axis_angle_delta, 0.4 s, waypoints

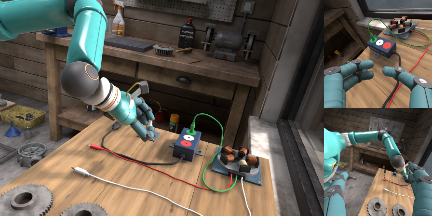R 463 -140 259, -18 98 -8, 94 20 26, 126, tips 0 -75 146, 12 74 147, -12 74 147. L 650 229 96, 49 64 -59, 57 -75 -33, 16, tips 0 17 129, 12 -16 130, -12 -16 130. Base. Camera 811 -322 398, -23 89 -40, 94 30 14

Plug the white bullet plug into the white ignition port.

right position: 0.0 0.0 0.0
left position: -7.3 -8.5 -0.8; rotation: -0.63 0.66 -0.40 27.9; gripper: 1.8; thumb: 0.0 0.1 0.1; index: 0.0 -0.1 0.0; middle: 0.0 -0.1 0.0
base: 0.0 0.0 0.0
